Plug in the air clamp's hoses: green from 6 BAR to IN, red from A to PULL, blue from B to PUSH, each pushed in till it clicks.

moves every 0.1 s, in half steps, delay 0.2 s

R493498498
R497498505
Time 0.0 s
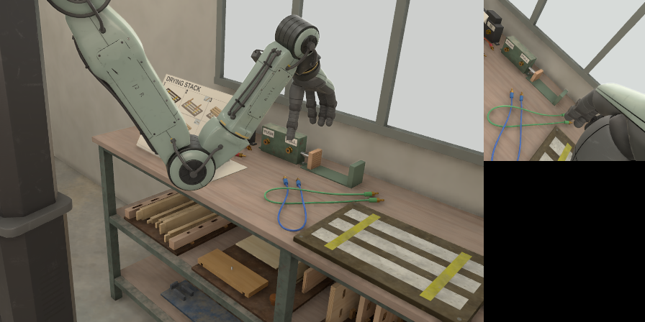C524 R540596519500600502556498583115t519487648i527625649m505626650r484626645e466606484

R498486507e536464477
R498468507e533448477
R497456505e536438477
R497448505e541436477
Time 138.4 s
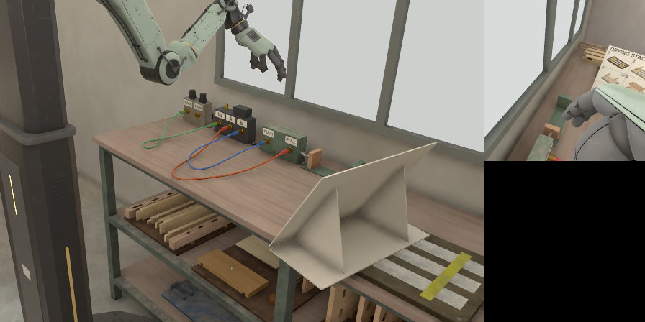C524 R525594657524591534570507429111t519491648i531622650m508622650r487549579e441581595

R539490406503502502500t500511500i500490500m500490500
R540490405503504502500t500511500i500489500m500489500
R540492405502504504500t500512500i500489500m500489500
R540490405502502504500t500512500i500489500m500489500
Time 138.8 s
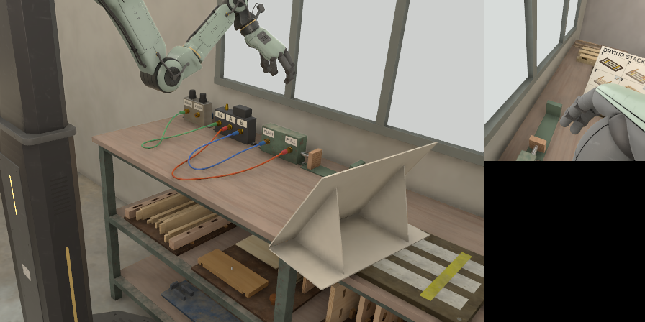C524 R534592635523590536569511428077t520509649i531605650m508606650r487549579e444585584

R540490405503502502500t500510500i500489500m500489500
R541490403503504502500t500509500i500489500m500489500
R541490403503504502500t500509500i500489500m500489500
R540490405503504502500t500509500i500495500m500490500
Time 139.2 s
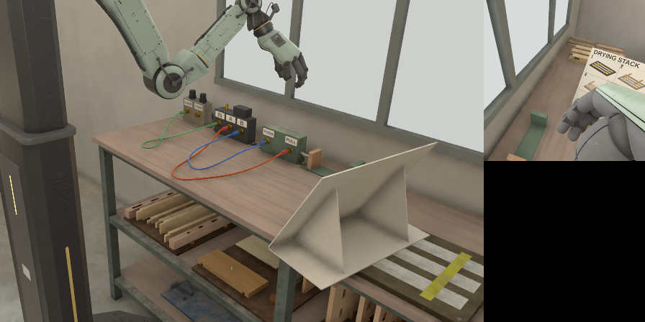C524 R543590614521590538567515427051t520521649i531591650m508592650r487549579e448586575

R539490406503504502500t500502500i500495500m500495500
R540490405503504502500t500503500i500496500m500497500
R540490405502504501500i500497500
R540492405502504501500t501514497i499493498m500493498r500500498
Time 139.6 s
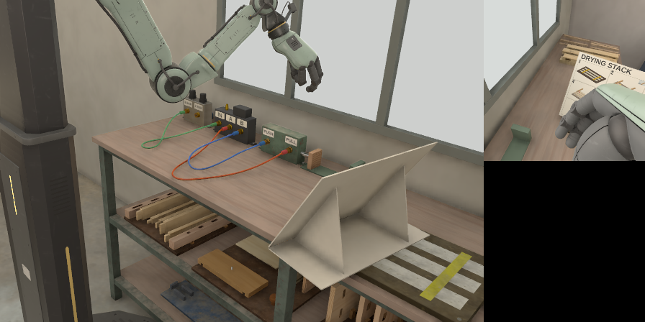C524 R552588593520589541565519426036t520528649i531583650m508583650r487549579e453585567

R540492405503504502500t500502500i500499500m500499500r500500501
R540490405503504502500r500500501
R540490405503502502500m500503501
R540490405503502502500
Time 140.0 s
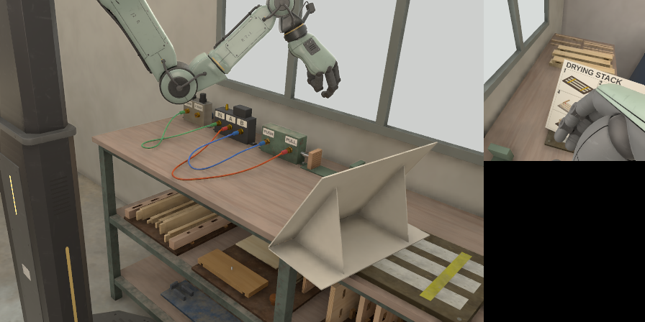C524 R561586571519588542563522425028t520533648i530580650m508580649r487548580e460583558

R541490403503504502500i500501500
R540488405502504501500
R540490405502504501500
R540490405503504502500
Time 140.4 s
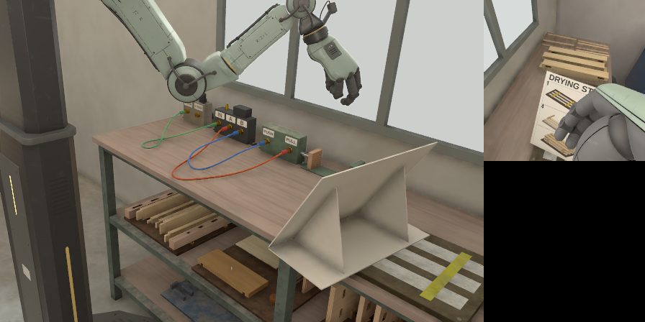C524 R570583550518588545561526425031t519531649i531582650m508581650r487549580e468578548

R540490405503504502500
R538490404502504501500
R538492404502504501500
R540492405503504502500
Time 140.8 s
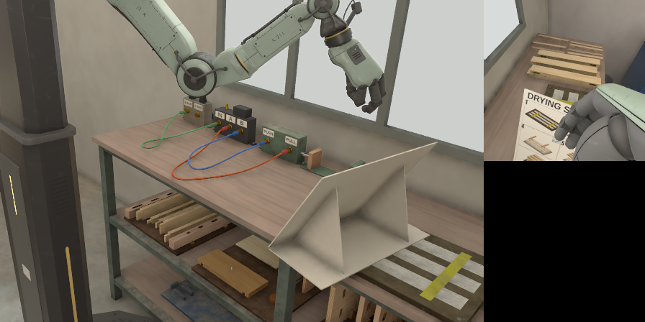C524 R578582532517587546559529424031t519531649i531582650m508581650r487549580e475573540

R539498406503504502500
R539510406
R536528417501502498500
R529544432501502498500
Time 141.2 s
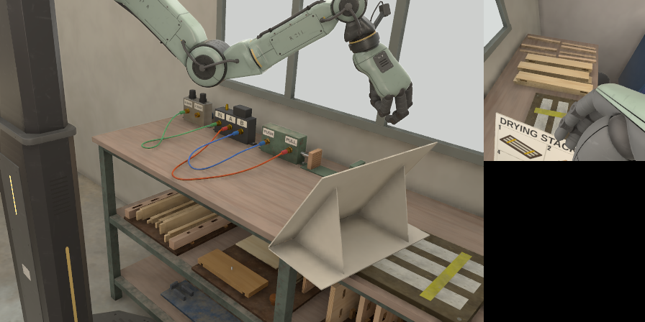C524 R588582508516586549557533424031t519531649i531582650m508581650r487549580e484560526

R520548450
R516542467
R508528483
R502512494
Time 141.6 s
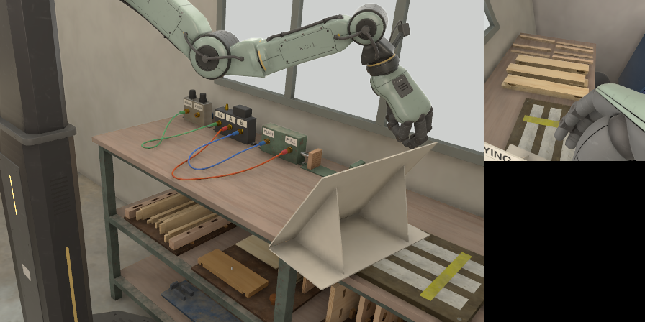C524 R593591495516585550556534424031t519531649i531582650m508581650r487549580e486555520

R500504500
hold
R500500503
hold
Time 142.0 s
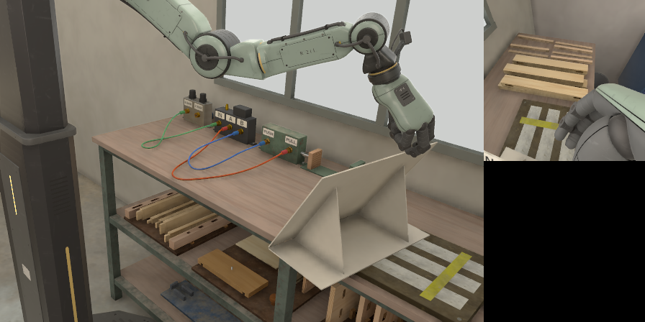C524 R593593494517585549556533424031t519531649i531582650m508581650r487549580e486555520

hold
hold
R500500503
hold
hold
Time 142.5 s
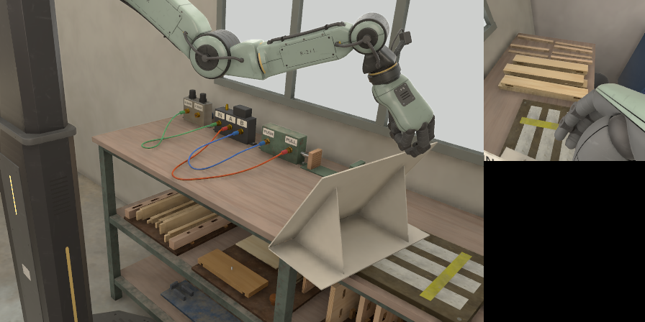C524 R593593495517586549556533424031t519531649i531582650m508581650r487549580e486555520

hold
R492518504500502500500
R483536509
R479544514
R482542517
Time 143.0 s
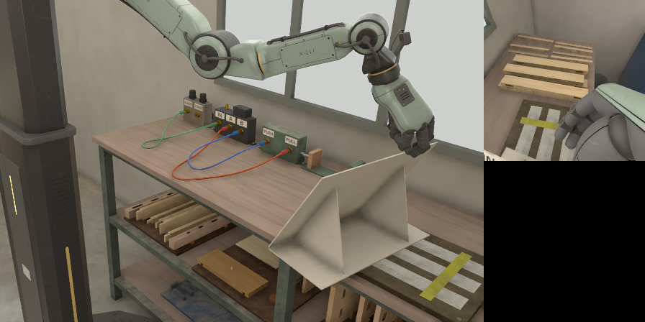C524 R593594495517586549556533424031t519531649i531582650m508581650r487549580e485556520

R484544518500500503500
R485544519
R488538519500500500500
R489530514
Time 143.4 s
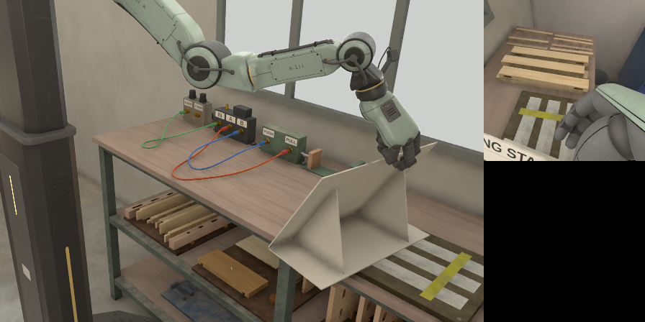C524 R588605499516586549555533423031t519531649i531582650m508581650r487549580e479564524

R494516508
hold
hold
hold
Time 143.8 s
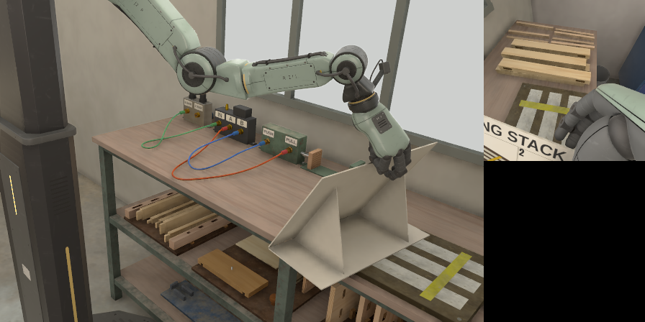C524 R587610502517586549555533423031t519531649i531582650m508581650r487549580e477567525

hold
hold
R498500499
hold
R498500499
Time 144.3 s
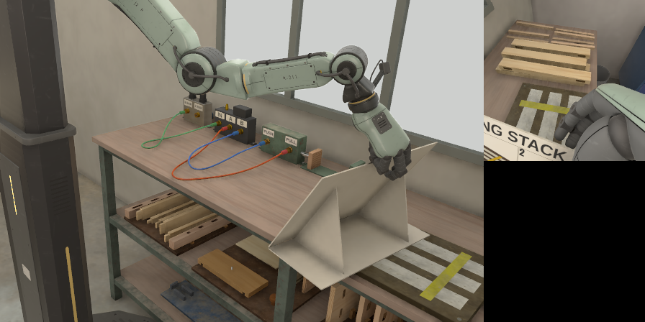C524 R587610502517586549555533423031t519531649i531582650m508581650r487549580e477566525

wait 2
R499500502t500502500i500498500m500499500
R499502502t500506500i500495500m500495500
Ri500495500
Rt500505500i500495500m500495500
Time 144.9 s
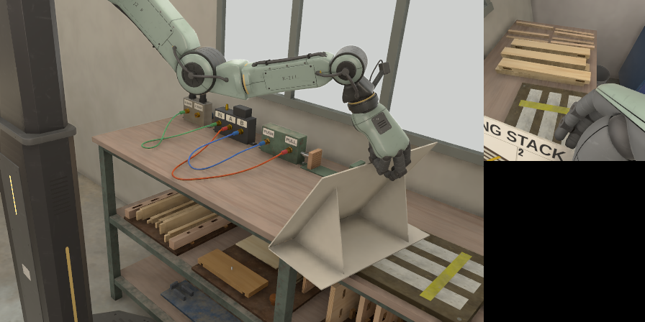C524 R586611501517586549555533423030t520532649i531581650m508581650r487549580e477567525

Rt500504500i500495500m500495500
Rt500504500i500495500m500495500
Rt500504500i500495500m500495500
Rt500505500i500494500m500495500
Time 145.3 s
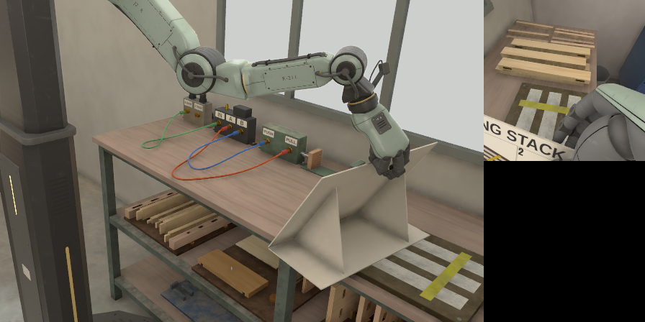C524 R586611501516586549555533423017t520538649i531574650m508574650r487548580e477567525

Rt500505500i500494500m500495500
Rt499500500i500494500m500495500
Ri500494500m500495500
Rt500499499m500495500
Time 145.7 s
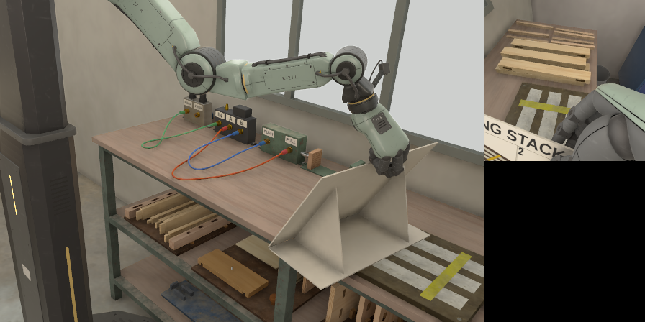C524 R586611502516586549555533423006t520542649i531567650m508568650r487549580e477567525

Rt500505499i500498499m500500499
Rt501513497i499496498m499498498r500500498
Rt502520494i498494497m499495497r500500496
Ri498493497m499494497
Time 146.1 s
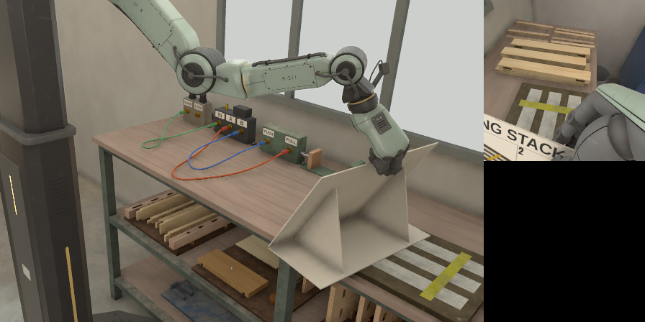C524 R586611501516586549555533423003t519541649i531563650m508563650r487548580e477567525

R499498502t502520493i497490496m500494497r500500496
R490490513t501517494m500495497r500500497
R481480528498500499500t501514495i498491496m500496498r500500497
R474472538r500501497
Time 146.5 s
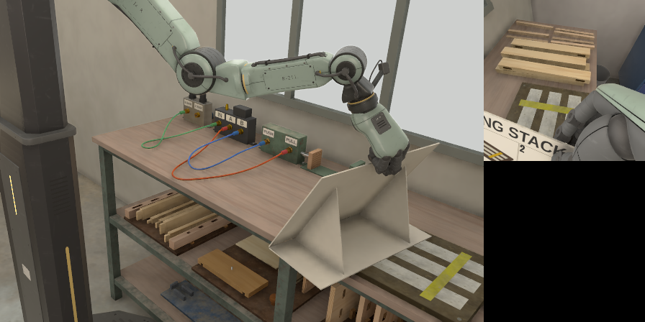C524 R586610502516586549555533423000t520546648i530564650m508563648r487549575e476568526

R469466544t502516494i499490496m499494497r500501497
R474452538502494501500t502519492i498489495m499493496r500501497
R480440530502488501500t503522491i498489495m499491495r500501497
R485448526500480500500r500501497
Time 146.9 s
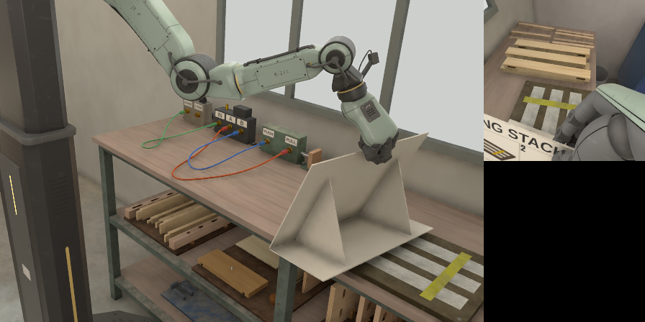C524 R580604510517586548555532423000t519546648i530563649m508563648r487550571e472573530

R484466531498470499500r500501498
R482478537498466499500r500501498
R481486538498464499500
R479494537498464499500
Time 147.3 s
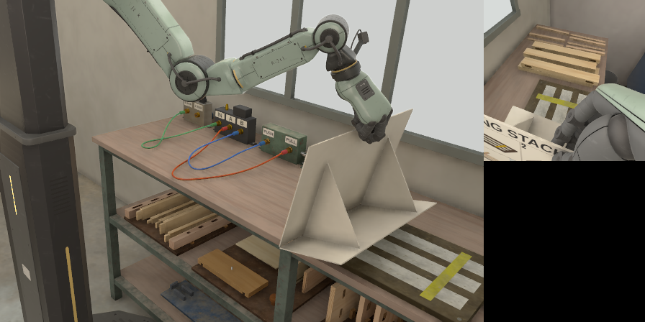C524 R576595517509587549568531433000t519546648i531562649m508563648r487551568e472573531

R479498537498464499500
R479498537498464499500
R480496535500466497500
R479498537500466497500
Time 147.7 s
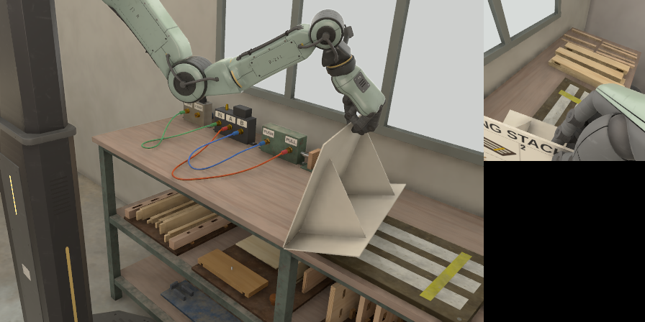C524 R572595524498587549582529451000t519546648i531562649m508563648r486551567e471574532

R476498537500466497500
R478498536500466497500
R478500536500464497500
R479500537498464499500
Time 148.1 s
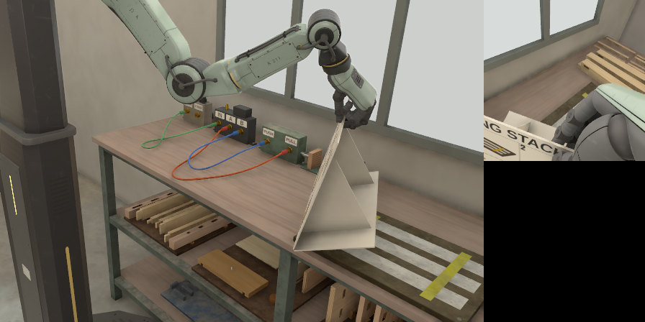C524 R567594533487588545593526474000t519546648i531562649m508563648r486551567e470575533

R479498537498466499500
R478496539500466500500
R476498537500464500500
R478498539500464500500
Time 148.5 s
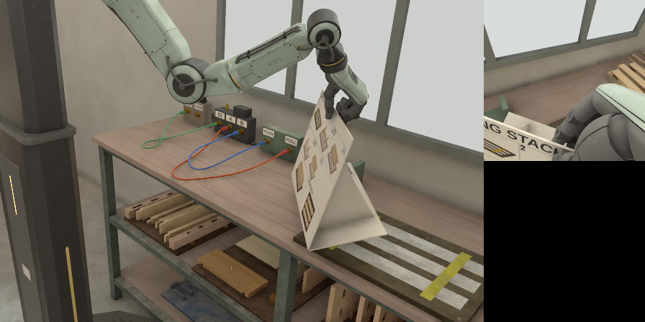C524 R561595541476589538597525503000t519546648i531562649m508563648r486551567e470575535

R478500539499466502500
R476500537499466502500
R476498537500466500500
R476498537499464502500
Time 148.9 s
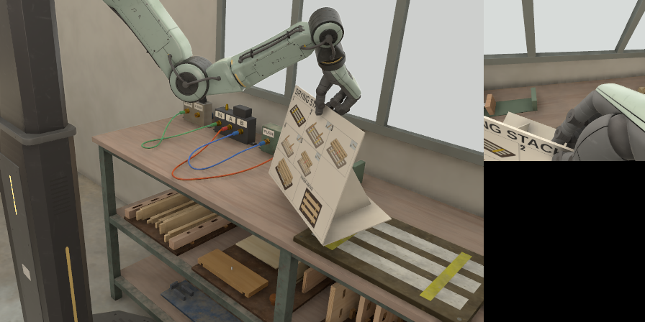C524 R555595550467590530593525529000t519546648i531562649m508563648r486551567e472574537

R476500537499464502500
R476506537499466502500
R478516536499468502500
R480530530498472503500
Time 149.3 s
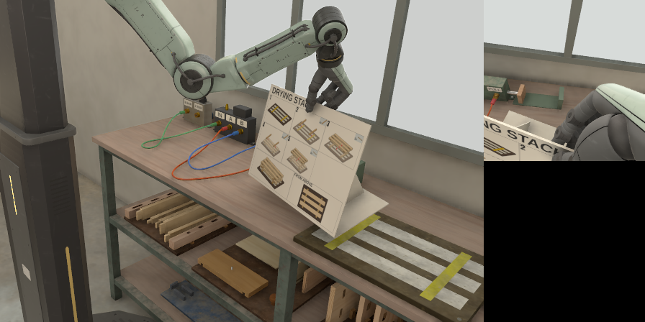C524 R550595558460590519581526552000t519546648i531562649m508563648r486551567e473574541

R485542529496476505500
R505546529495488506500
R524542531496496505500
R531532531496500502500
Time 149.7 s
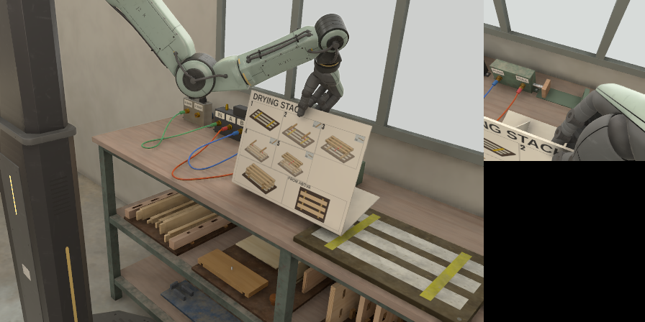C524 R546602563455589509569529566000t519546648i531562649m508563648r486551567e473574544

R530526530496502502500
R525520524
R517516518
R508506509
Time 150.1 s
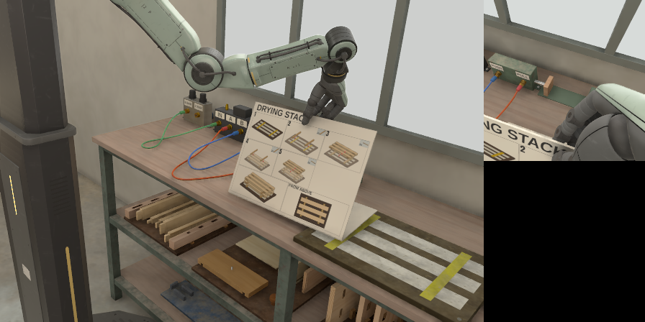C524 R552610571451587505567534566000t520546648i531563649m508563648r486551567e479569548

hold
R500500500500500500500
hold
hold
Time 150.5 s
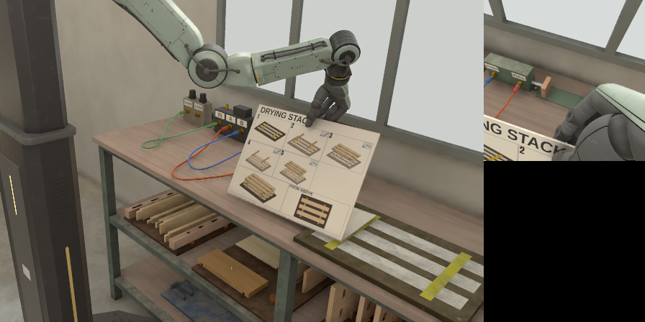C524 R554612572452587505567533566000t520547648i531563649m508563648r486551567e480569549

R487500510
R473500525503502500500
R462500536
R457500543500502500500
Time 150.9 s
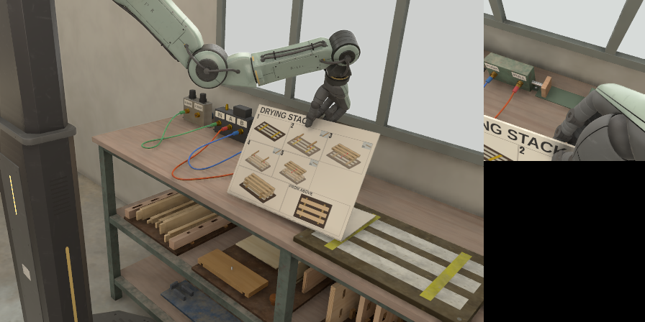C524 R552612574452587505567534566000t520547648i531563649m508563648r486551567e477571550

R452500549502504501500
R449500554
R446504554502504504500
R443506555504504505500
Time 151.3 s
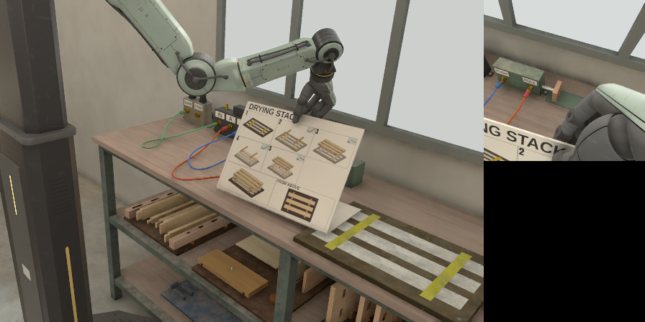C524 R543612584452587507569533565000t520547648i531563649m508563648r486551567e468578554

R443508555505502504500
R443510555505500504500
R442506556t503520492m499490494
R442502556
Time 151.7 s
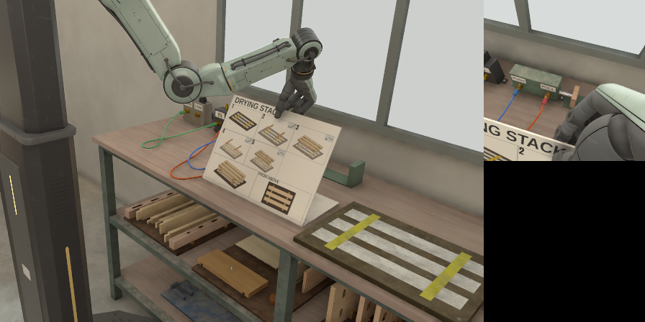C524 R532613595450586509569533564000t519547648i531563649m508563648r486551567e461583557

R442498556
R442498556
R442498556500502503500
R443498557
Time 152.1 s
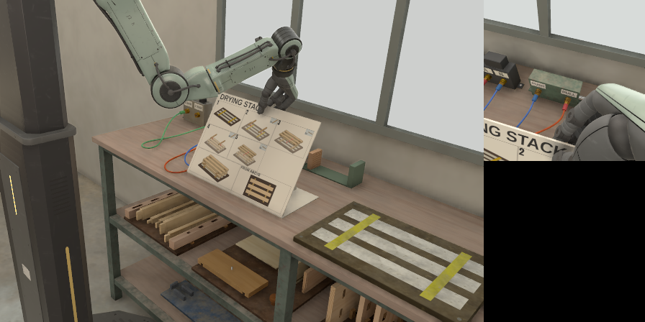C524 R519614607450586510569533564000t519547648i531563649m507563648r486551567e451587560

R443498557
R441500558
R441500558
R442500556
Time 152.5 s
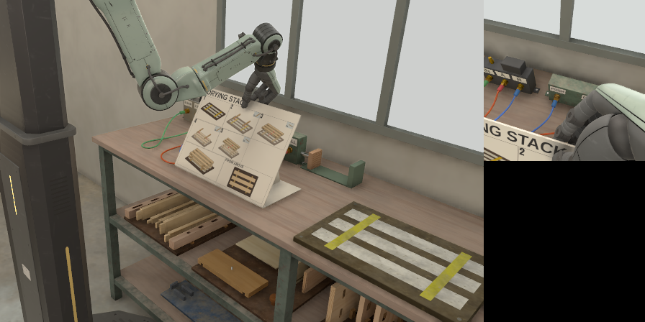C524 R506614620449586510569534564000t519547648i531563649m507563648r486551567e443590563

R442498556
R442500556
R443500557
R442498556503502500500
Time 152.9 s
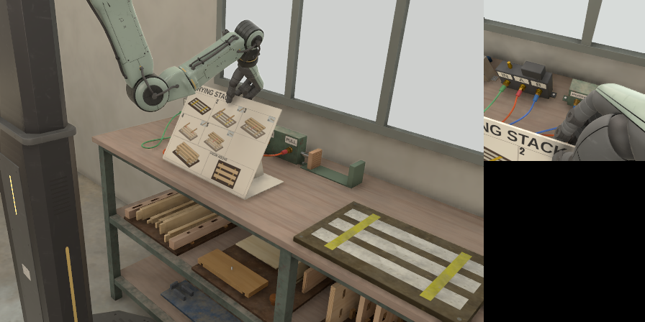C524 R492614634449585510569534564000t519547648i531563649m507563647r486551567e434592566

R441500558
R442500556
R446500554
R452500549
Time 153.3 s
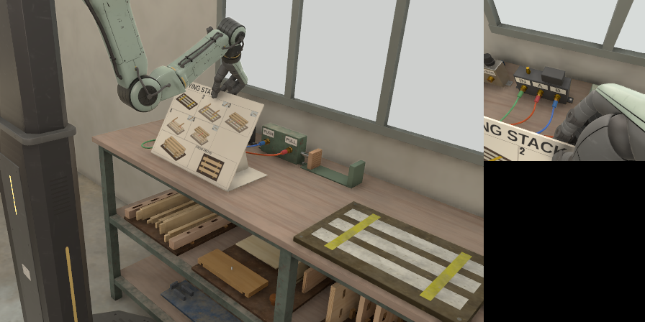C524 R479614647449586511570534563000t519547648i531563649m507563647r486551567e429593568

R458500541
R464498533502502501500
R472498527
R480498520
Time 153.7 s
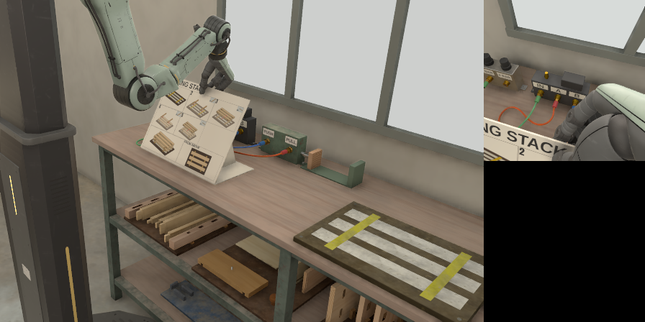C524 R469614657449585510570534563000t519547648i531563649m507563648r486551567e427593570

R490498510
hold
R500498500
hold
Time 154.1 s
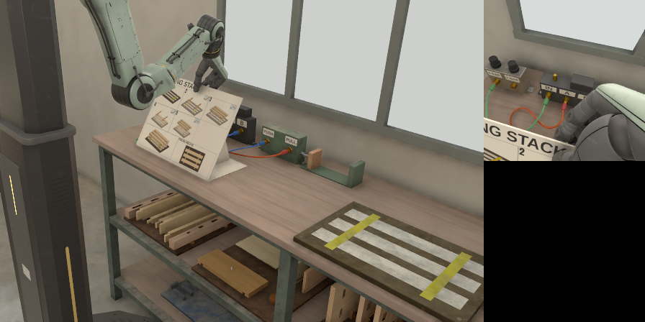C524 R465614660449585511570534563000t519547648i531563649m507563648r486551567e426593571

R500500500500500500500t502515494i497491496m500492496
R500498500t501505499i499497499m500497499
Rt500499500i501500500m500501500
Ri501501500
Ri500501500m500501500
Rt500500499i499501500m500501500
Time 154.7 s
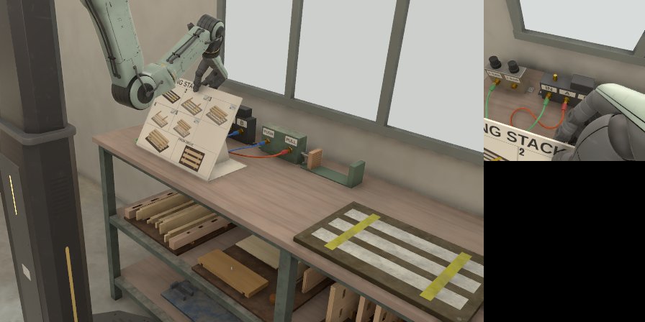C524 R465614661449585511570534563001t519544648i532565650m507565648r486551567e426593571

Rt500497500i500503500m500503500
Rt500492500i500510500m500508500r500499504
R500498500t500489501i500513500m500512501r500498506
R505486506t500488500i500514500m501514501r500499508
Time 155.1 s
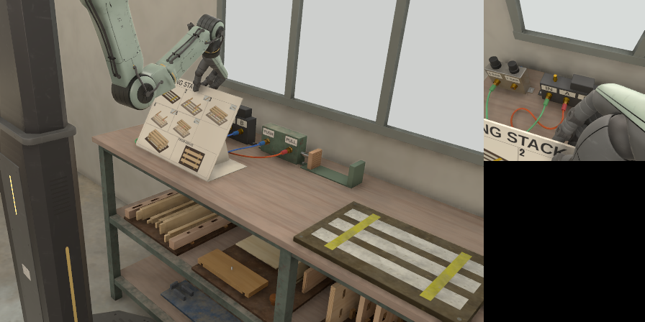C524 R465614660449585511570534563007t519542648i531568650m507568648r487551567e426593571

R513468513t500488500i500512500m501513501r500499507
R520450520t501488500i500511500m501513501r500499506
R527440523t501488501i500511501m500512501r500499504
R545438514t500488500i500511500m500512500r500499503
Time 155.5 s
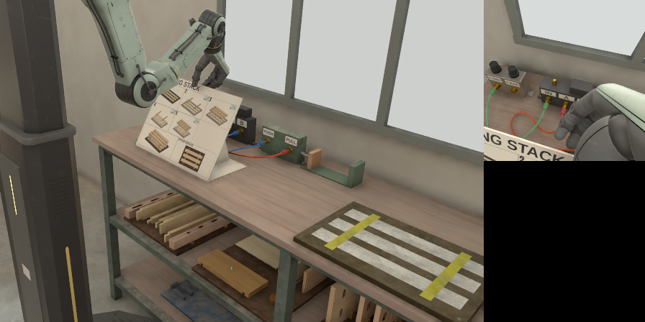C524 R467607663449585511570533563038t519527648i531585650m508585649r487549577e430591576

R561442496t500488500i500511500m500511500
R575458471i500509500m500508500
R581476454501500498500
R583486448
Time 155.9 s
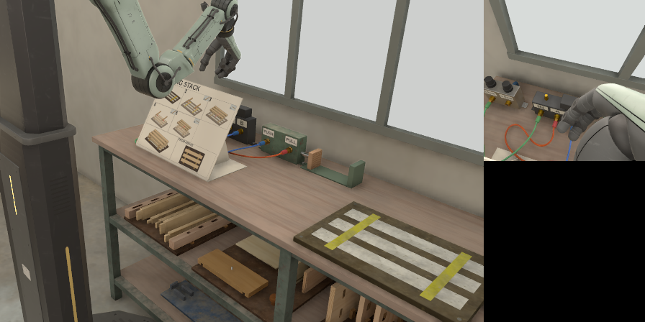C524 R480595662449585511570534563066t519513648i531598650m508599650r487548580e441586582

R583486448
R584486449
R584486449501500498500
R580488451
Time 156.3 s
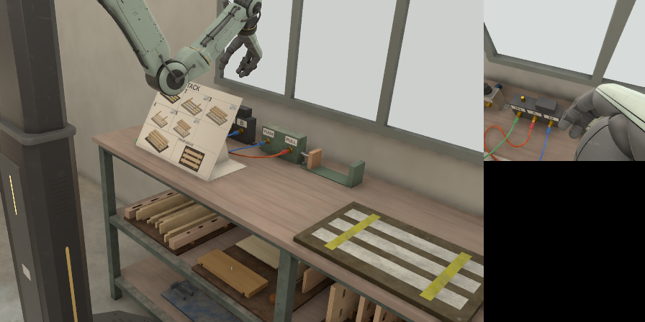C524 R499592651449585512570533563069t520512648i531601650m508600650r487548580e451583580

R576488453
R564490459
R550492468
R528494483
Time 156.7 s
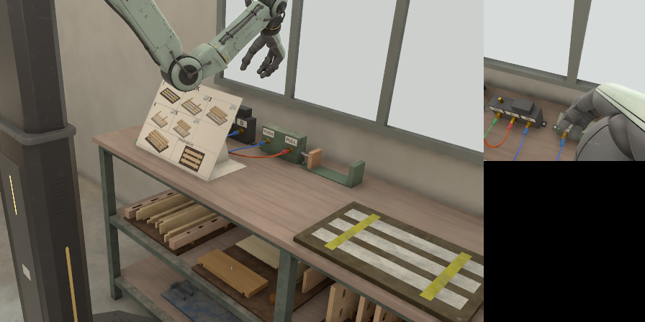C524 R515590640449585512570532564070t520512648i531601650m508600650r487548580e461579577

R508498496501502498500
hold
hold
hold
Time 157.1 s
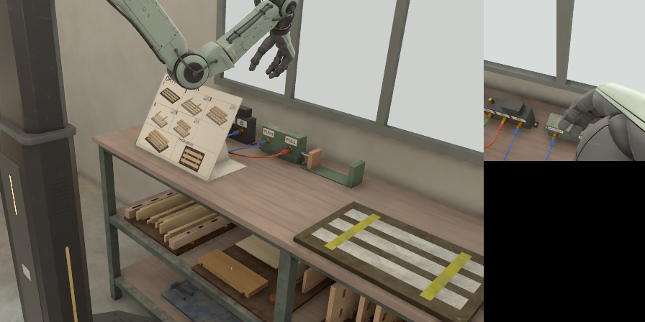C524 R519589638450586513571532563070t520512648i531601650m508600650r487548580e463578576

hold
hold
hold
hold
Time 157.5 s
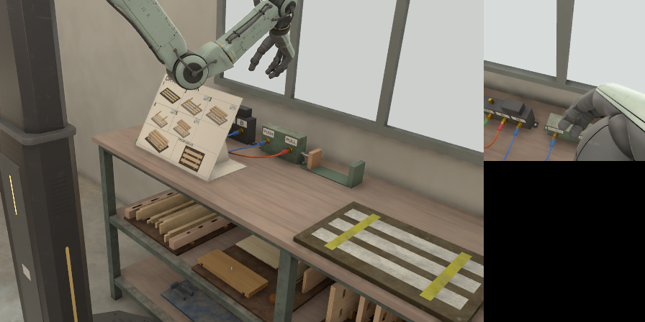C524 R519589638450586513571531563070t520512648i531601650m508600650r487548580e463578576

hold
hold
hold
hold
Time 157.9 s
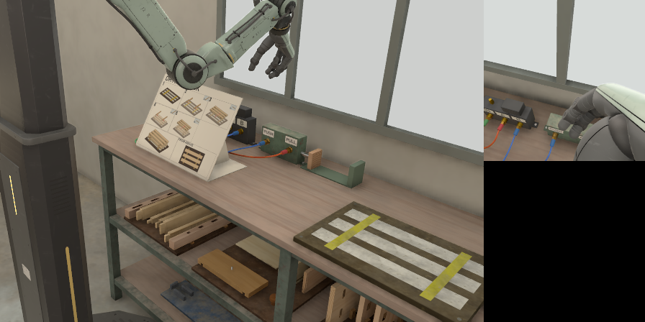C524 R519589638450586513571531563070t520512648i531601650m508600650r487548580e463578576

hold
hold
hold
hold
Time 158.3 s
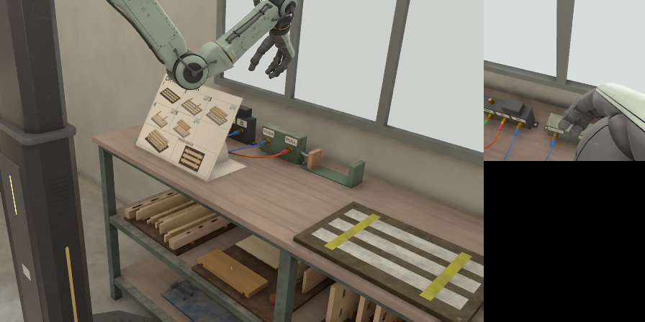C524 R519589638450586513571531563070t520512648i531601650m508600650r487548580e463578576

done
